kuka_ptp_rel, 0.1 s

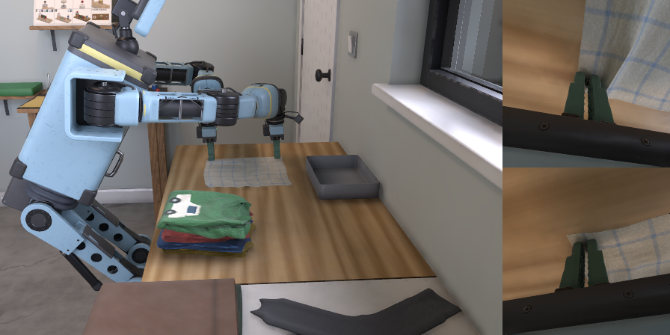R joints 113 -8 -91 44 -98 82 -119, 616 49 14, 6 0 -100, -14 -99 -1, 6. L joints 113 27 -96 122 -103 85 -91, 381 66 13, 3 0 -100, -13 -99 0, 7. Torso joints 363. Base. Camera 228 -1565 602, 17 92 -36, 98 -18 0

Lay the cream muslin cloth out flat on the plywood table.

R: PTP_REL {A1 0.02, A2 -0.01, A3 0.12, A4 -0.21, A5 0.19, A6 0.16, A7 -0.28}
R: GRIP(3.1)
L: PTP_REL {A1 0.05, A2 -0.23, A3 -0.04, A4 -0.16, A5 0.01, A6 0.16, A7 0.08}
L: GRIP(3.7)
